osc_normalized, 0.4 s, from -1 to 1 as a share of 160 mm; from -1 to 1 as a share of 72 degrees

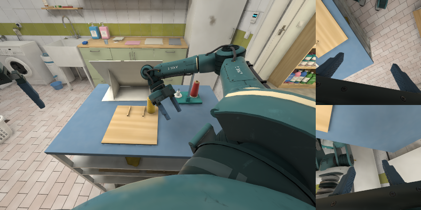R 296 -351 145, -75 2 -66, -3 -100 0, 62. L 459 69 318, 0 0 -100, 0 100 0, 110. Base. Head -44 42. Camera 89 -58 509, 54 -52 -67, -69 -72 0

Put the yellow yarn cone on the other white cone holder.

[0.290, 0.216, -0.053, -0.001, 0.025, 0.396, -0.14, 0.000, 0.000, 0.000, 0.000, 0.000, 0.000, -1.00, 0.000, 0.000, 0.000, 0.000, 0.000]
